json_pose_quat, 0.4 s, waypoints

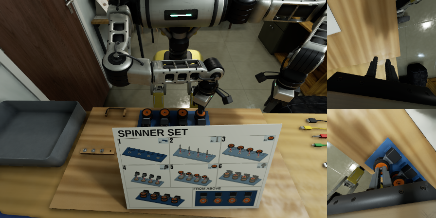R 301 98 83, 0 0 -100, 84 -54 0, 8. L 313 348 123, 0 0 -100, -91 42 0, 22. Base. Camera 701 -24 593, -62 -6 -78, -5 100 -4
{"right": {"position": [0.301, 0.098, 0.083], "rotation": [0.002, 0.878, 0.480, -0.002], "gripper": 0.008}, "left": {"position": [0.313, 0.348, 0.123], "rotation": [0.001, 0.537, -0.844, 0.001], "gripper": 0.022}, "base": [0.000, 0.000, 0.000]}

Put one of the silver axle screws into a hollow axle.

{"right": {"rotation": [0.001, 1.000, 0.026, -0.002], "gripper": 0.000}, "left": {"position": [0.312, 0.349, 0.123], "rotation": [0.003, 0.758, -0.652, -0.003]}}
